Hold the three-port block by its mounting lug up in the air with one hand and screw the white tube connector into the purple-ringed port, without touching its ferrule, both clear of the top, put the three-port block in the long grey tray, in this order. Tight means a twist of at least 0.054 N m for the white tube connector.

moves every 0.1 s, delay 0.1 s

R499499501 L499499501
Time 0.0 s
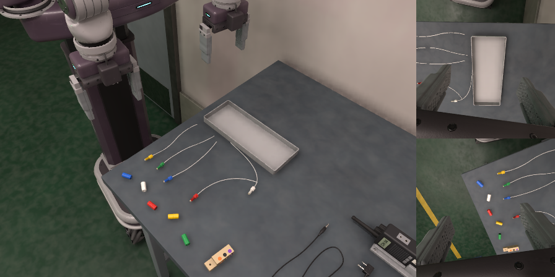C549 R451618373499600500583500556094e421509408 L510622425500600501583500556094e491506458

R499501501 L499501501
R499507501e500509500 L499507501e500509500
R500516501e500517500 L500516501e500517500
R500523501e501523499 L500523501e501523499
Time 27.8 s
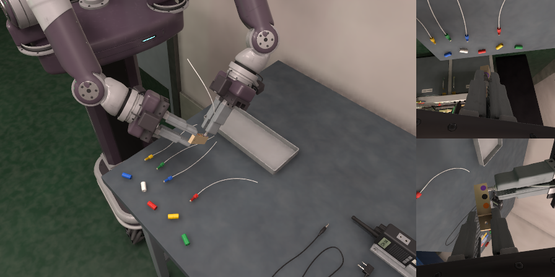C549 R492638368585551489550428548019e416555410 L500642377450572451535466413008e502551446

L499499501470544469500
L499499501470544470500
L499499501470544470500
L499499501470543470500
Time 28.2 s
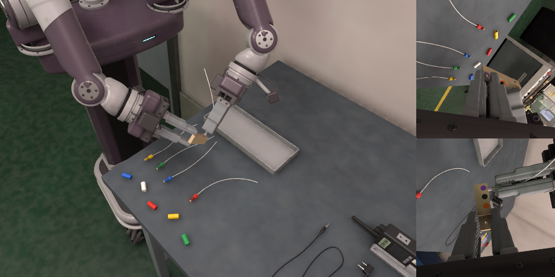C549 R492638368585552489550428548019e416554410 L500642377450572451469433433008e501553448

L499499501469544469500
L499499501470544470500
L500499501470544469500
L500499501470543470500
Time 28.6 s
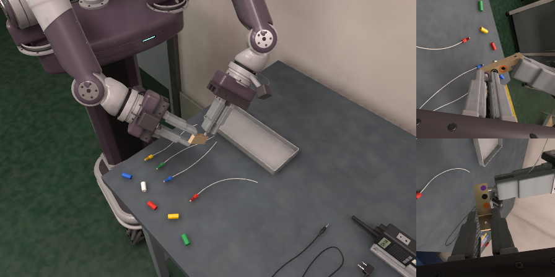C549 R492638368585552489550428548019e416555410 L500642377450572451415448510008e500555449

L500499501469544469500
L499499501470544470500
L499499501470544470500
L499499501470544469500
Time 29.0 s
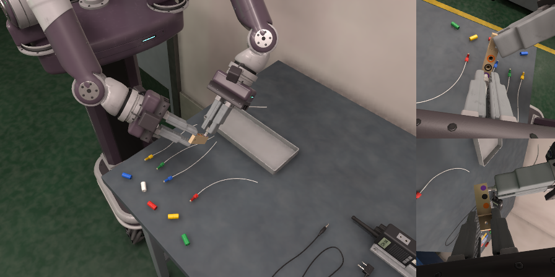C549 R492638368585551489550428548019e416555410 L500642377450571451427495568008e499557451

L500499501470544469500
L500499500472541471500
L500499501482526482500
R499499501500500501500 L499499501
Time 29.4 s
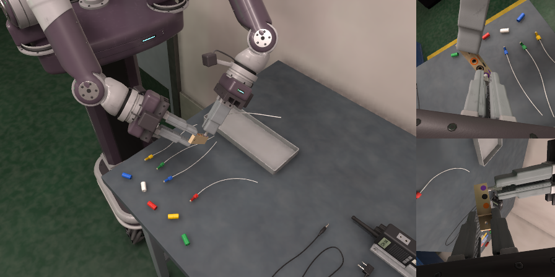C549 R492638368585551488550428548019e416555410 L500642377450572451488550586008e498560452

hold
hold
hold
L500499501500500499512
hold
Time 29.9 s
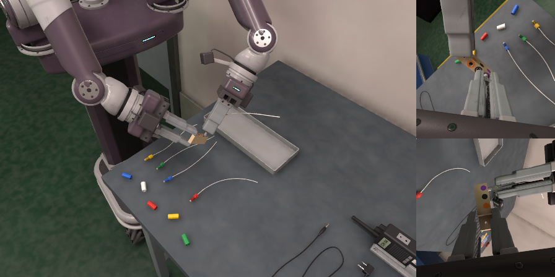C549 R492638368585552489551428548019e416554410 L500642377450572451499556583008e498561453

hold
hold
L499499500506490507500
L499499500518473519500
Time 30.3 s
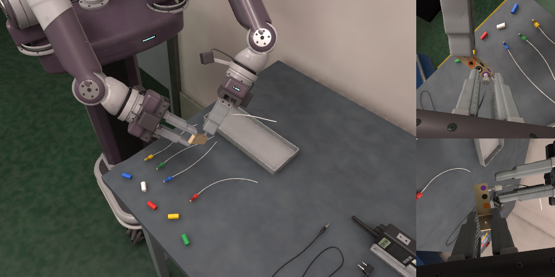C549 R492638368584552488551428548019e416554410 L500642377450572451498555583020e498560453

L499500501527461527500
L500499501529457529500
L499499501529456530500
L499499501530456530500
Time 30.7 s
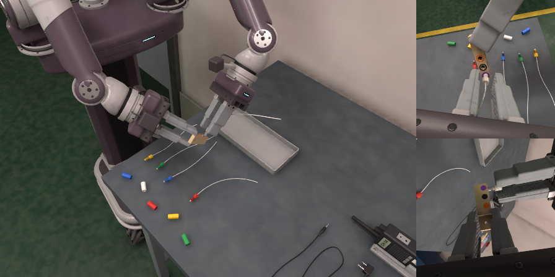C549 R492638368584552488551428548019e416554410 L501642377450572451438510578020e499557451

L499499501530456531500
L500499501530456530500
L500499501530456530500
L499499501529457530500
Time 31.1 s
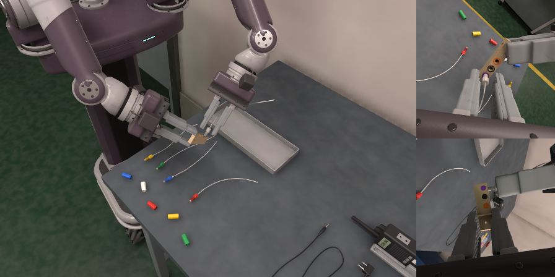C549 R492638368584552488551428548019e416554410 L500642377450572451413458527020e500555449

L499500501530456530500
L499499501530455530500
L499499500530456530500
L499499500530456531500
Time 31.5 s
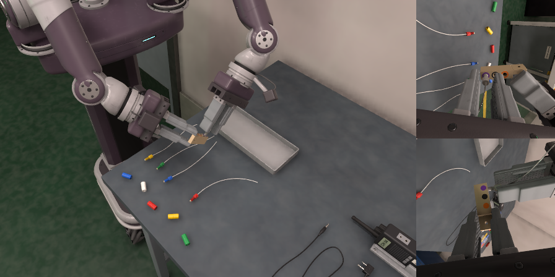C549 R492638368584552488551428548019e416554410 L500642377451572451453430445020e501552447

L500499501530456531500
L500499501530456530500
L499499501530456530500
L499500501530456530500
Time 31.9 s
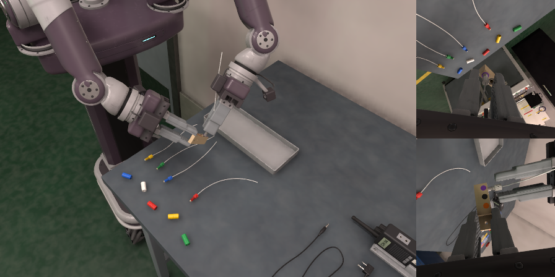C549 R492638368584552488551428548019e416554410 L501642377450572451518453414020e502551446

L499499501530457530500
L499499501530457531500
L499499500530456531500
L500499501530456530500
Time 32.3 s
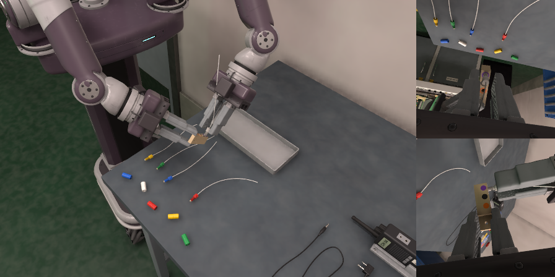C549 R492638368584552488551428548019e416554410 L500642377450572451577511437020e503549445

L499499501530456530500
L499499501529457530500
L499499500530456531500
L500499501530456531500
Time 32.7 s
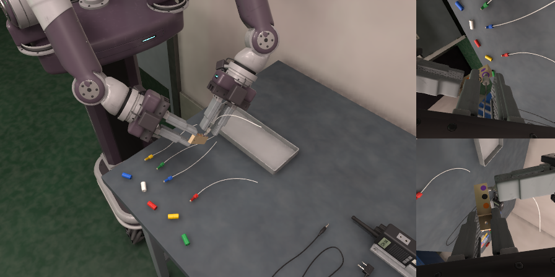C549 R492638368584552488551428548019e416554410 L500642377450572451580560507020e504548444

L500499501530456530500
L499499501530456530500
L499499501523466524500
L499499501511483512500
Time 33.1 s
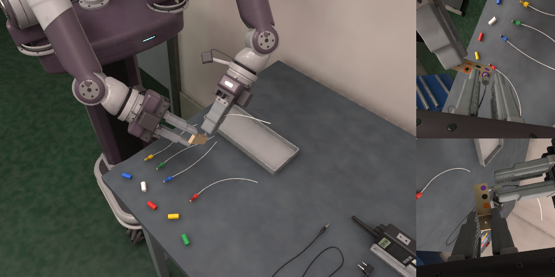C549 R492638368584552488551428548019e416554410 L500642377450572451515562577020e504547443

L499500501503495503500
hold
hold
hold
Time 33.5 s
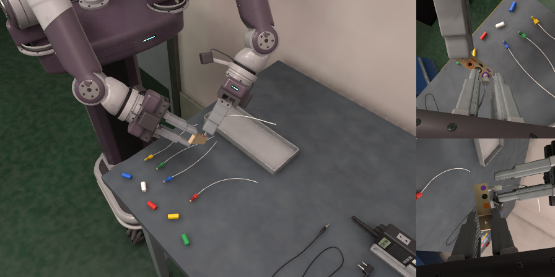C549 R492638368584552488551428548019e416554410 L500642377450572451504558581020e504547443

L500499501500501500480
hold
hold
hold
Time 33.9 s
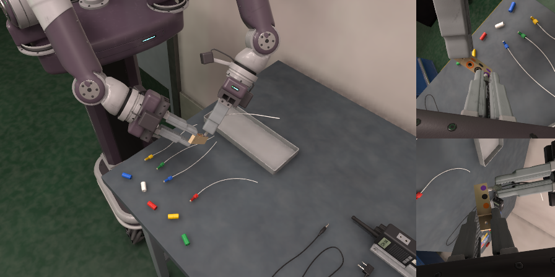C549 R492638368584552488551428547019e416554410 L500642377450572451505558581008e505547443

L499499501493509493500
L499499501482526482500
L499499501474539473500
L499499500470543470500
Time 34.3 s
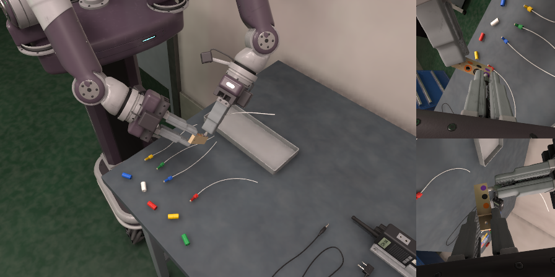C549 R492638368584552489551428547019e416554410 L500642377450572451533568566008e504547443

L499499500470544469500
L500499501470544469500
L500499501470544469500
L499499501470544469500
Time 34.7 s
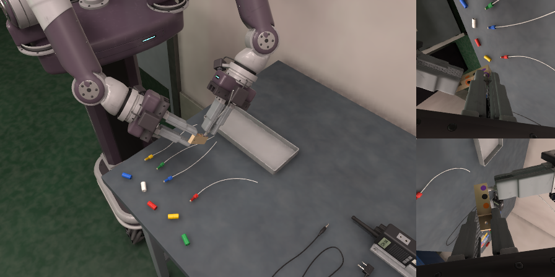C549 R492638368585552488551428547019e416554410 L500642377450571451585551487008e504548444

L499499501470544469500
R499500501 L499499501470544469500
L499499501470543469500
L499499500470544469500
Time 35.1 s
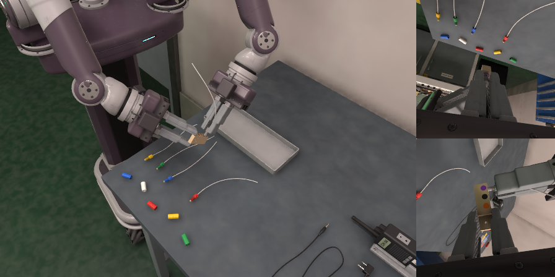C549 R492638368585552489550428547019e416554410 L500642377450571451572502430008e504549444

L499499500470544469500
L500499501470543470500
L500499501470544470500
L499499501470544469500
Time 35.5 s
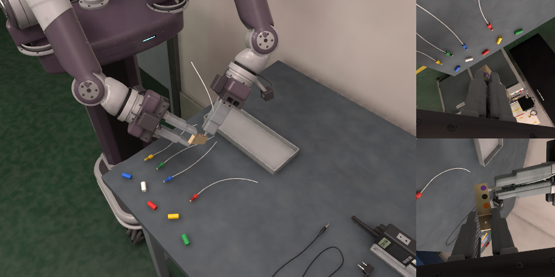C549 R492638368585552489551428547019e416554410 L500642377450571451508448415008e503550445

L499499501469544469500
L499499501469544469500
L499499501470544470500
L500499500470543470500
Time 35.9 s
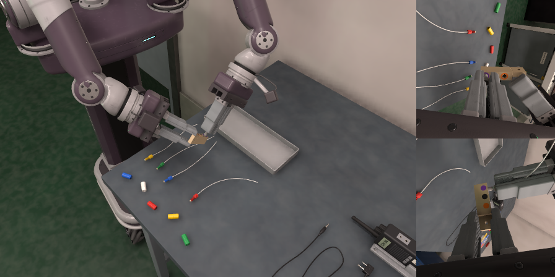C549 R492638368585552489551428547019e416554410 L500642377450572451431433472008e502552447

L500499500470544470500
L500499501470544469500
L499499501469544469500
L499499501470543470500
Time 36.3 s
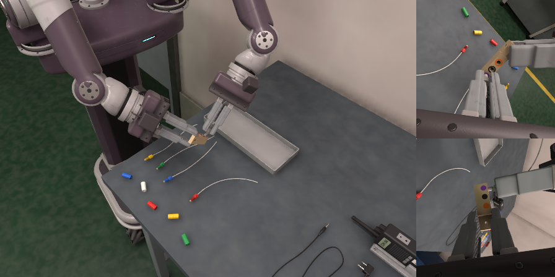C549 R492638368585552489551428548019e416554410 L500642377450572451416473546008e501554448

L499499501470544469500
L500499501470544469500
L500499501470544469500
L500499500470544470500
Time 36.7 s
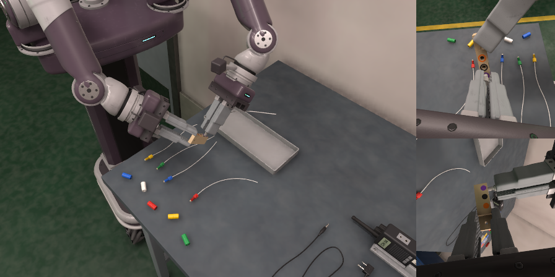C549 R492638368585552489551428547019e416554410 L500642377450572451454526585008e500556450

L499499501476534476500
L499499501488517488500
hold
hold
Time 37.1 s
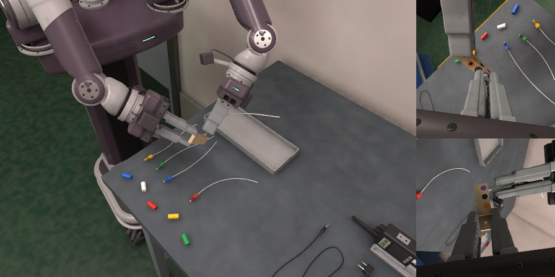C549 R492638368585552488551428547019e416554410 L500642377450572451499556583008e499558451

L500499501500500500512
hold
hold
hold
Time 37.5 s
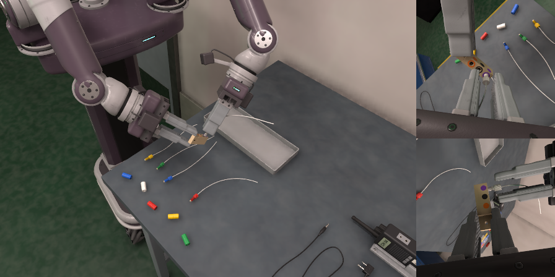C549 R492638368584552488551428547019e416554410 L500642377450572451499556583020e499558451

hold
L499499500508489507500
L499499500519472519500
L499499501527460527500
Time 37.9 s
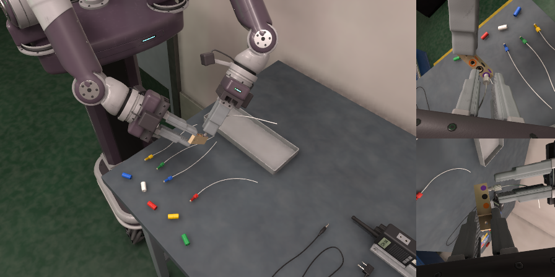C549 R492638368584552488551428548019e416554410 L500642377450572451486548586020e499558451

L499499501529456530500
L499499501530456531500
L500499501530456531500
L500499501530456530500
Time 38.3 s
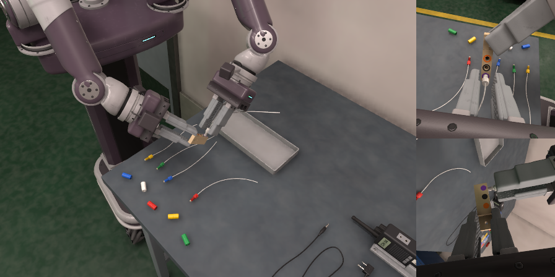C549 R492638368584552488551428548019e416554410 L500642377450571451425493566020e500555449

L499499501530455530500
L499499501530456530500
L499499501530457530500
L500499501530456530500
